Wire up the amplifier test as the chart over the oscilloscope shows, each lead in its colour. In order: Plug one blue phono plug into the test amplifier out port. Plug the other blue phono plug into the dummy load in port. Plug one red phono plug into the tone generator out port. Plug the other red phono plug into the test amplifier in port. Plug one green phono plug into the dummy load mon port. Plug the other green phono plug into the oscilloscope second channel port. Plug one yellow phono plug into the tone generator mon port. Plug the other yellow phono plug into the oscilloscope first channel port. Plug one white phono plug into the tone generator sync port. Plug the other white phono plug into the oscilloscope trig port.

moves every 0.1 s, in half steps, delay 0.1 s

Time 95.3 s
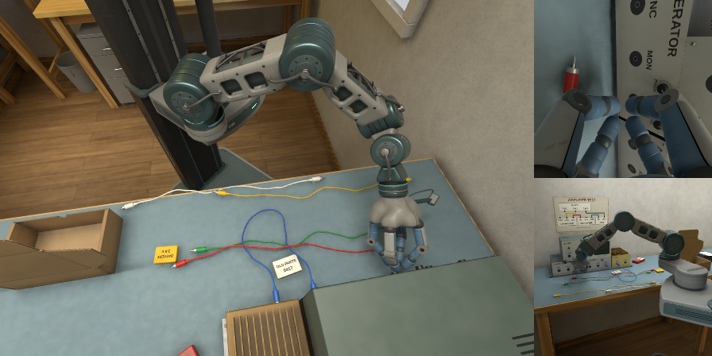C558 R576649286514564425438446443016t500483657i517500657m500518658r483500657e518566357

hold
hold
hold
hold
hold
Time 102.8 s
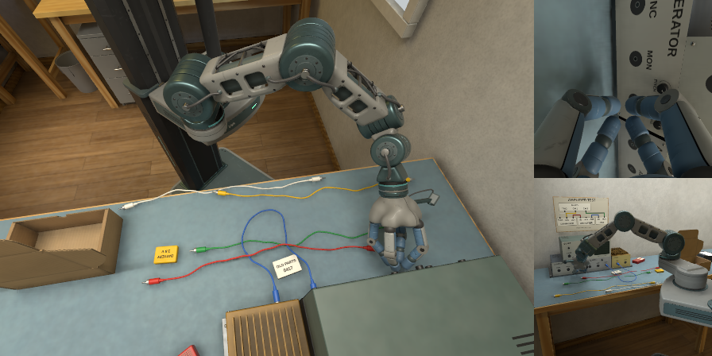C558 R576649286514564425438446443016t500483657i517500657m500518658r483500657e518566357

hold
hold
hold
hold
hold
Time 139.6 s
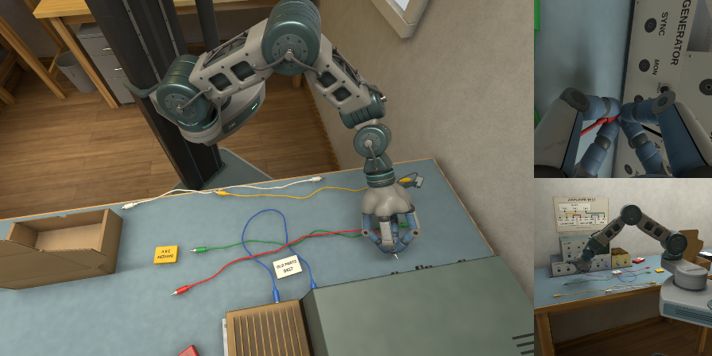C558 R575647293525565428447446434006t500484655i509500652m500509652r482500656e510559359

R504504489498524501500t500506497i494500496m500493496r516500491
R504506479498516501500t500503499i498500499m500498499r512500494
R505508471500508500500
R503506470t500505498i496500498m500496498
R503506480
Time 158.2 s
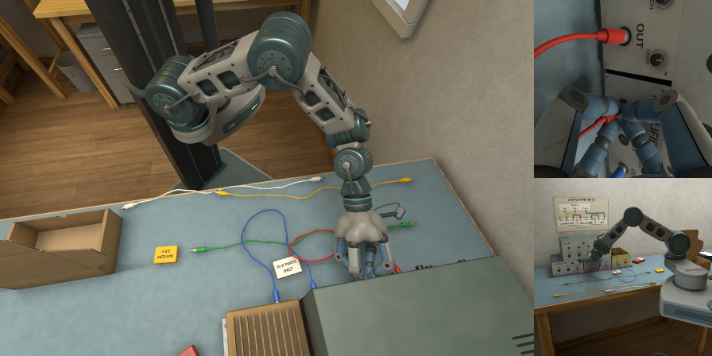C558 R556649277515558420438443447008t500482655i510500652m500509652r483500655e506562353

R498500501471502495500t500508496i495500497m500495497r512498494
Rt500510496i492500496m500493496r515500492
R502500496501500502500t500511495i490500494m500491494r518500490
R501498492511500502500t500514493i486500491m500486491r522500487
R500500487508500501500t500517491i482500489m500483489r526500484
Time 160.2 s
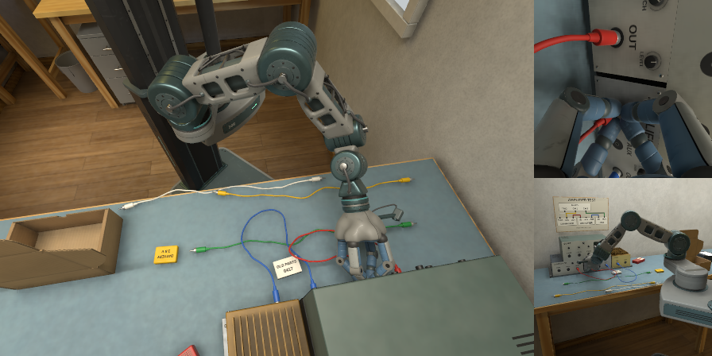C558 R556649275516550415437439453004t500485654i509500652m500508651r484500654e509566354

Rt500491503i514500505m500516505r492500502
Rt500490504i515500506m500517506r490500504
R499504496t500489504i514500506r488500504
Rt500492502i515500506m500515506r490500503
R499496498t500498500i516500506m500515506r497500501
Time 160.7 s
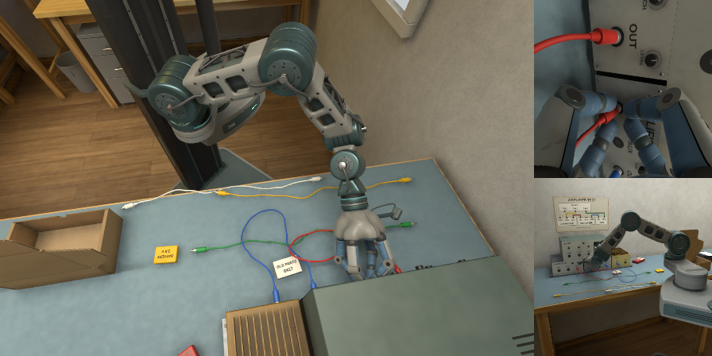C558 R556649276516548414436438454021t500475658i515500653m500515653r476500657e509567354

R495486504t500502500i518500507m500517507r501500500
R491474512i517500506m500516506
R489466521t500502500i515500505m500514505
R484460532m500510503e471468522
R479458541501502502500t500501500i499500500m500499500r501500500
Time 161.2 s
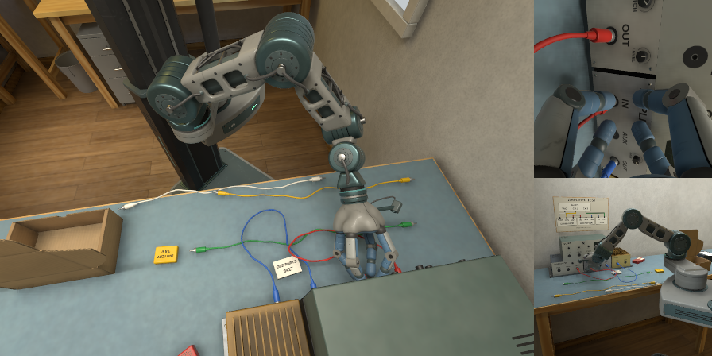C558 R555645278516548414436438454035t500474658i529500659m500529659r474500658e507563357

R466458541501508502500t500506498i486500495m500486495r507500497
R459464539501514502500t500503500i488500497m500489497r503500500
R454470532503522500500t500506497i486500494m500486494r509500496
R451476528503528500500t500499501i497500500m500498500r499500501
R444482522506534501500
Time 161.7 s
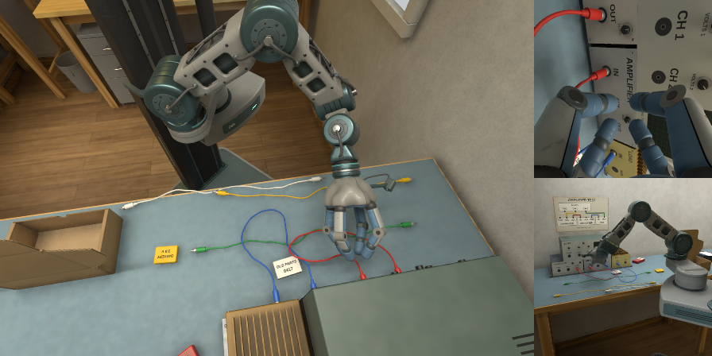C558 R546634289508549413432439459025t500479657i523500657m500523657r479500656e501555364

R440486521506538501500
R438490517506538501500t500499500
R438492515506540501500
R434496510504540499500
R435500507504540499500
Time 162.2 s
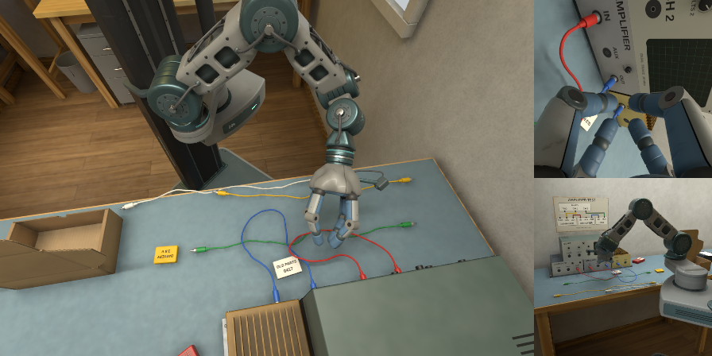C558 R530630294481553417423440479026t500478657i522500658m500522657r478500657e501552366

R435502507504540499500
R435502507504540499500
R435502507504538499500
R434504505504538499500
R435506504503540498500
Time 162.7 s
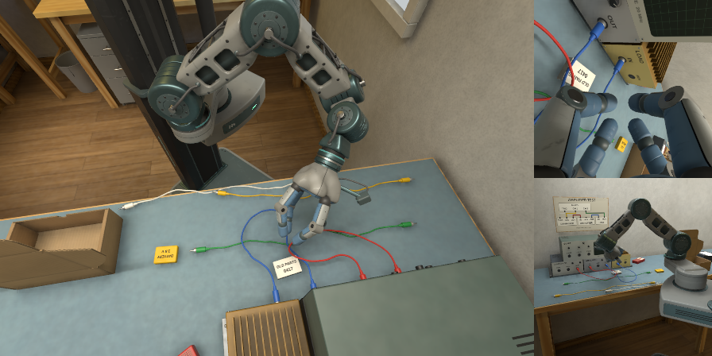C558 R512631296455556430419442505026t500477657i522500658m500522657r478500657e501552363

R435508504503540498500
R434510505505538496500e495496471
R434512505505538496500e496492468
R435514504503538498500e490492470
R435516504502538496500
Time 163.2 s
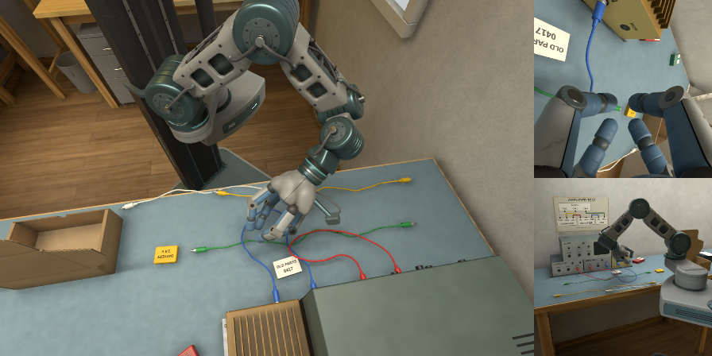C558 R494633298436560452424443531026t500477657i522500658m500522657r478500657e499552356

R435516504502538496500
R436518506502538496500
R441520505502534496500
R445520504502532496500
R445520504500528497500
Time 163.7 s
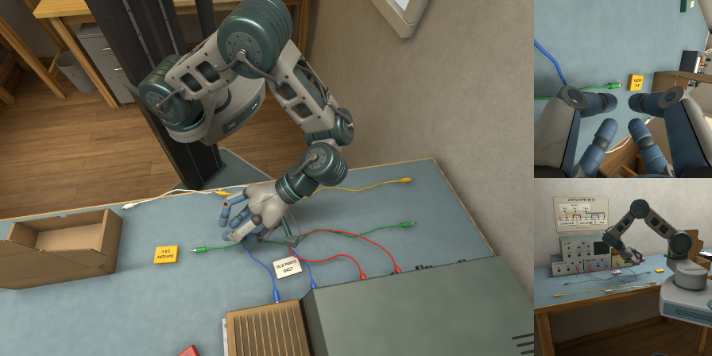C558 R478638301426563476436445554026t500477657i522500658m500522657r478500657e494553348

R448522504500522497500
R452520504502514499500
R460516503502508499500e468506494
R472512503e476510498
R480508503500502500500
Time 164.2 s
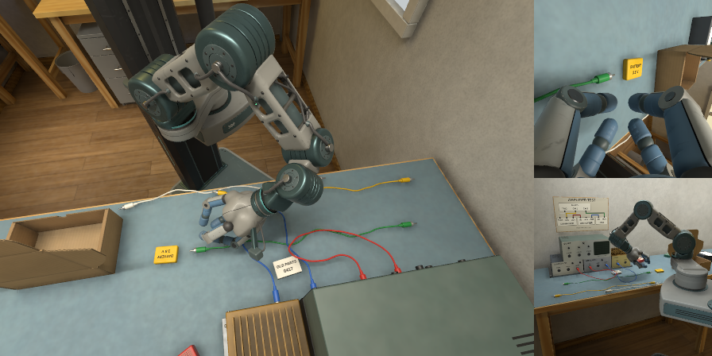C558 R465643302424564490445446564026t500477657i522500658m500522657r478500657e487555343

hold
hold
hold
hold
R496504495
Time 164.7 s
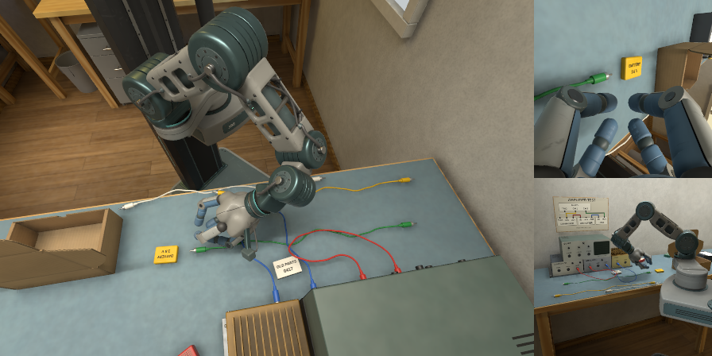C558 R462644302424564490446445564026t500477657i522500658m500522657r478500657e485555343

R490508490
R484512482
R481516479
R481520479
R483520481
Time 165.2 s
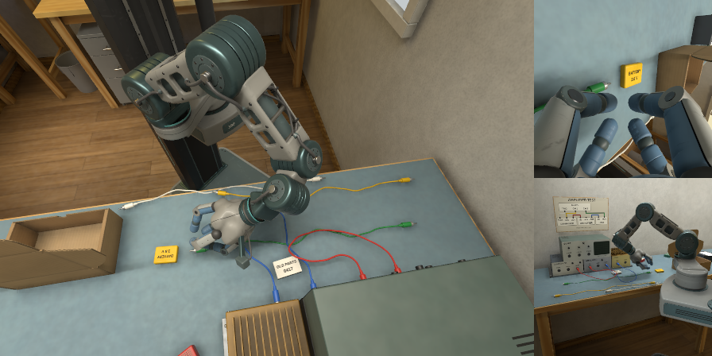C558 R459646299424564490446445564026t500477657i522500658m500522657r478500657e484557340

R485520484
R487524487
R493526490
R494528492
R496528495
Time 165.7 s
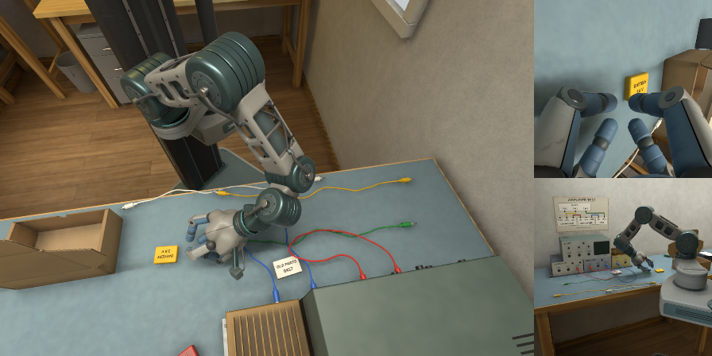C558 R455653295424564490446445564026t500477657i522500658m500522657r478500657e483561336

R497526500
R500520500
R500512500
R502506499
hold
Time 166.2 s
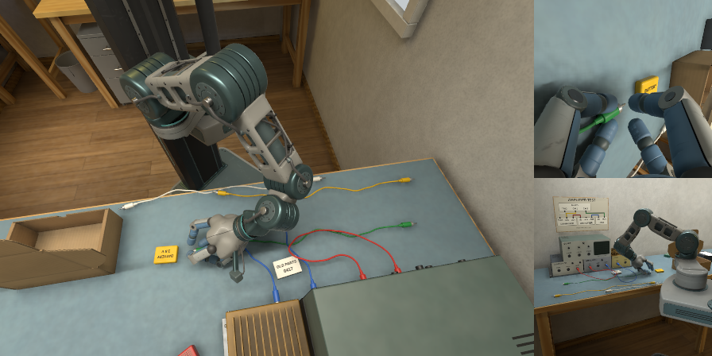C558 R455658295424564490446445564025t500478657i522500658m500522657r478500657e484565335

Rt500499501
hold
Rt500498501r498500501
Rt500502499i494500498m500495498r504500499
Rt500510495i482500491m500483492r516500492
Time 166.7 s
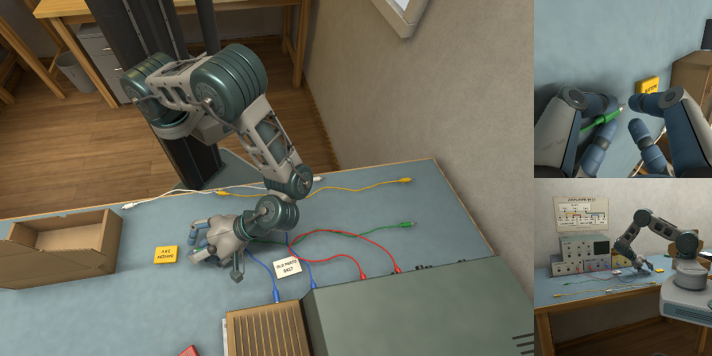C558 R455658295424564490446446564024t500479657i522500658m500522657r479500657e484565335

Rt500517491i473500484m500473485r526500485
Rt500515493i479500488m500479488r523500487
Rt500509496i494500496m500493496r514500492
Rt500507497i496500498m500495498r513500494
hold
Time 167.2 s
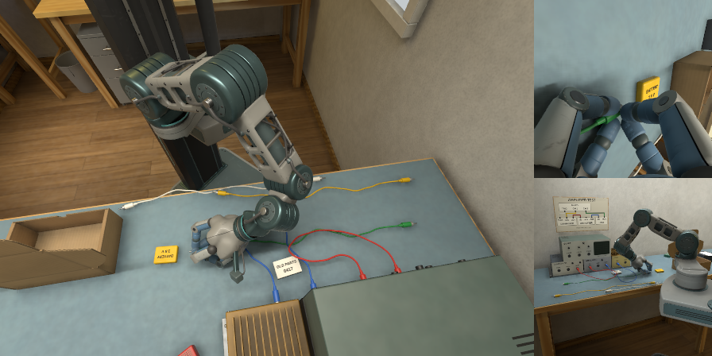C558 R455659295424564490446446564009t500482656i509500652m500510652r482500655e484565335

Rm500495497
hold
hold
R500492500
R500484500
R503472500
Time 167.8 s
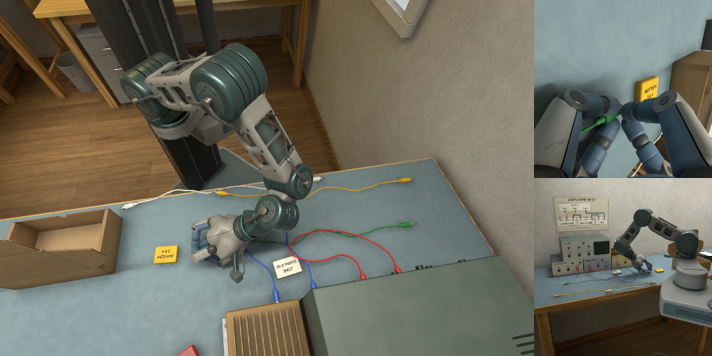C558 R455658295424564490446445564010t500482656i510500652m500511652r482500656e484564335

R506464498500496500500
R510466497500490500500
R515474496500482500500
R516480495500474500500
R516484495500470500500
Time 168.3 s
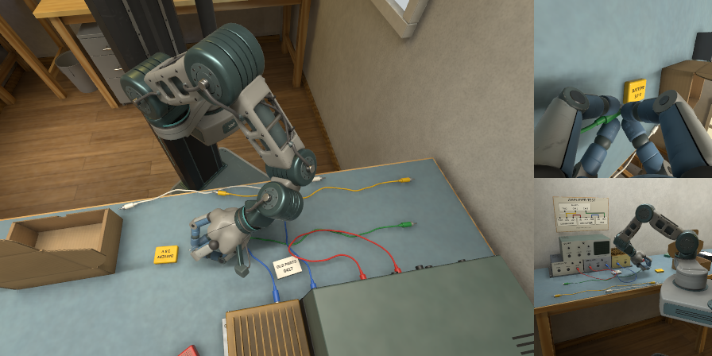C558 R458650294425564483440446559010t500482656i510500652m500511652r482500656e483559338

R519486495500466500500
R522488496500462500500
R524490495500460500500
R522492493500462500500
R522496493500462500500
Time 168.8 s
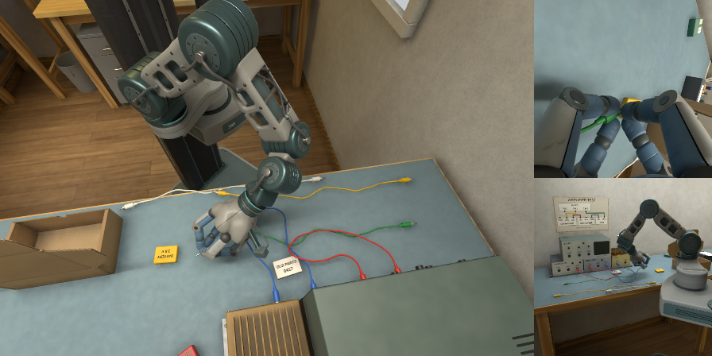C558 R463647292435564460424446536010t500482656i510500652m500511652r482500656e481553347

R522496493500460500500
R522498493500460500500
R524498492500462500500t500508496i494500497m500494497r514500492
R524498492499462498500t500507497i496500498m500496498r513500494
R522500493499462498500e471490522
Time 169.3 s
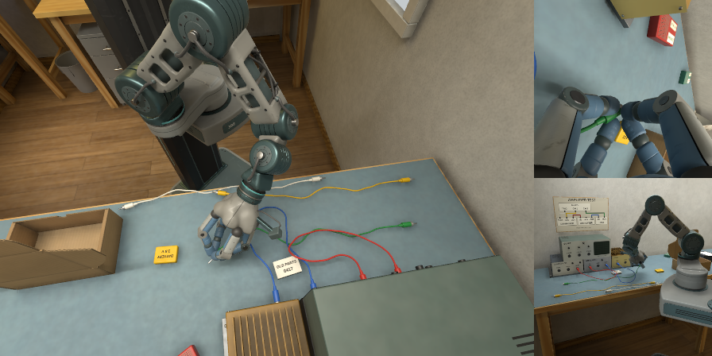C558 R470646289453564440417446508010t500482656i510500652m500511652r482500656e478548353

R521500491500460500500e471490517
R520500490500460500500
R522500489500462500500t500508496i494500497m500494496r514500492
R520502490500462500500t500507497i496500498m500496498r512500494
R520502487500462500500
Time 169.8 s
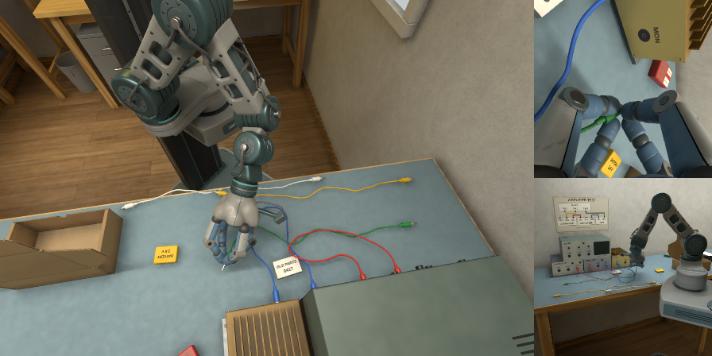C558 R476646286476564427419446478010t500481656i510500652m500511652r482500656e471546357

R519500485500460500500t500508496i495500497m500494497r513500493
R518502484502462499500t500507497i496500498m500496498r512499494
R516502485502464499500t500509496i493500496m500493496r515499492
R515502483500468500500t500511494i490500494m500490494r518499490
R515502481500472500500t500513493i487500492m500487492r521499487
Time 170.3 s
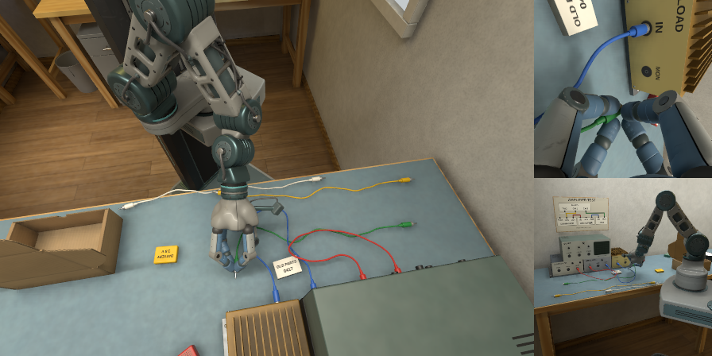C558 R482647282502564424431446452010t500482656i510500652m500511653r482500656e464543355

R518504474500478500500t500515492i485500490m500484490r524499485
R520504467499486498500t500512493i488500492m500487492r521499487
R518506464502492499500t500507497i496500497m500495497r513499493
R513508465t500506497i498500498m500497498r511499494
R508506471t500508497i495500497m500494497r514499493
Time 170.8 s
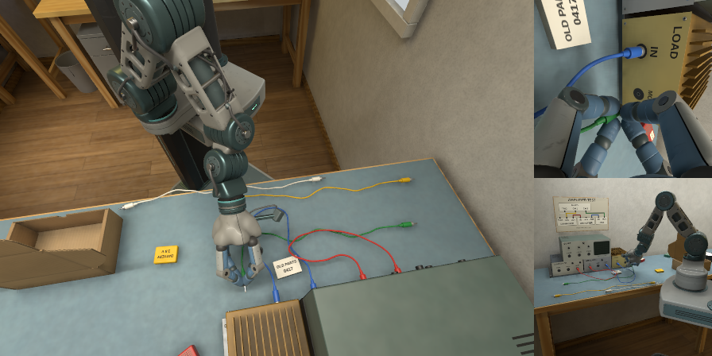C558 R486648274513565425438446443010t500482656i509500652m500511652r482500656e461543350

R505504481t500507496i495500497m500495497r513499493
R503502490499500498500r513499493
Rr513499493
hold
Rt500509496i493500496m500493496r515499492
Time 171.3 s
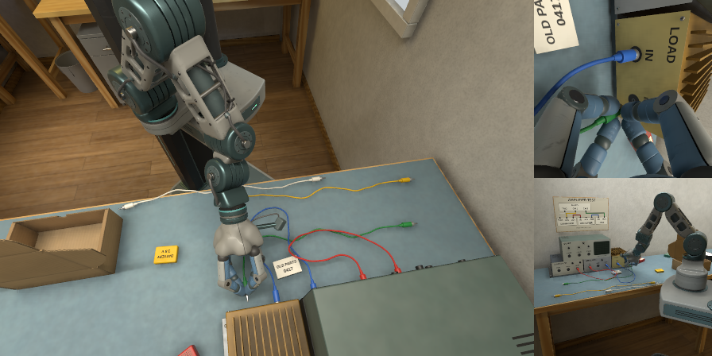C558 R487649270514564425438446443010t500481655i510500652m500511652r482500656e461545346

hold
R499500498
R500500493
R500500490501502502500
R502500489
R502500489500502500500
R502500489
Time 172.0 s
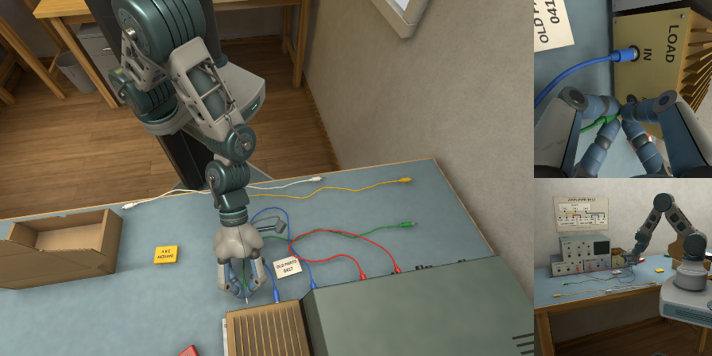C558 R487649269512565425438446443010t500482655i509500652m500511652r482500656e461545345

R503500490r515499492
R501498492r515499492
R501498494r515499492
R501500494r515499492
Rr515499492
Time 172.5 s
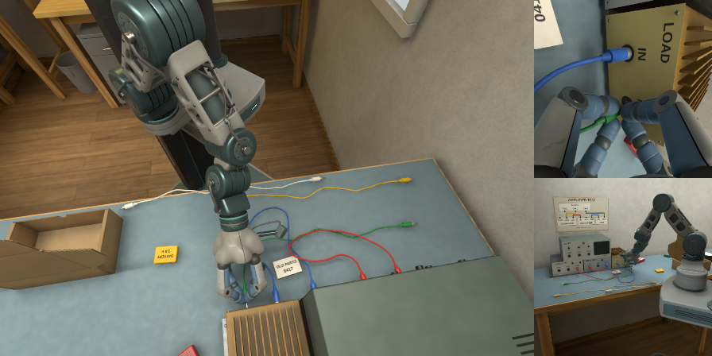C558 R488649266512565425437446444010t500482655i509500652m500511652r482500656e461545344

hold
hold
hold
R502500496
R502500493497500500500
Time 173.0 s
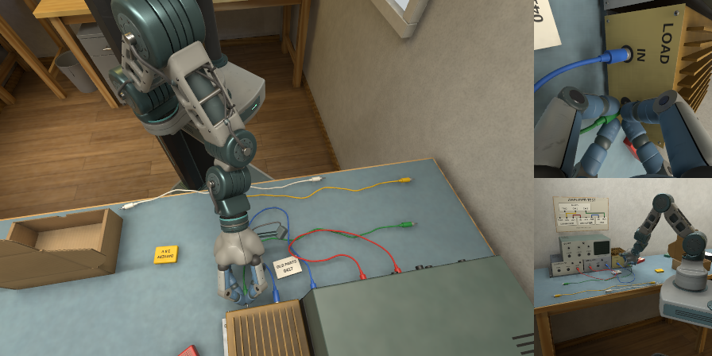C558 R488649266512565425437446444010t500481655i509500652m500511652r482500656e461546344

R501500494488500497500
R499500498476500495500t500512494i490500494m500489493r519500489
R500500500469502496500t500514492i486500491m500485490r523500486
R500500500466502495500t500517491i483500488m500482488r526500483
R500498500465500494500t500519489i479500485m500479485r530500480
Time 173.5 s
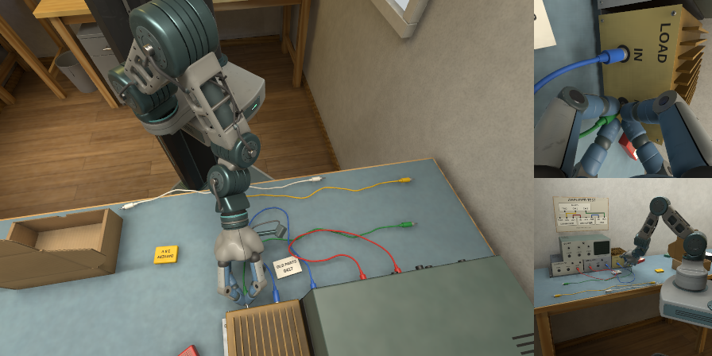C558 R488649266513554417436441451009t500482655i509500651m500510652r483500655e467551344

R500498500468500494500t500522487i476500482m500475481r533500476
R502498496485500497500t500523486i475500481m500474480r535500475e509534508
R502496493503500500500
R503494490508500501500
R505498486506498501500
